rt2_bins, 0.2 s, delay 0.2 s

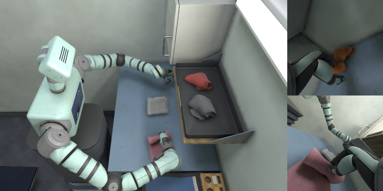R 536 -84 83, -7 53 -85, -13 84 53, 3, tips 12 29 105, 17 43 105, 4 45 106. L 642 365 93, 20 17 -97, -74 -62 -26, 36, tips 13 -15 104, 18 -63 105, 3 -63 105. Base. Camera 464 -589 1072, -2 63 -77, 100 0 -2

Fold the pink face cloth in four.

0 129 120 123 132 129 128 255 128 128 128 128 128 128 128 128 128 128 128 128 128 128 128 143 128 128 128 128 128 128 128 128 128 128 128 128
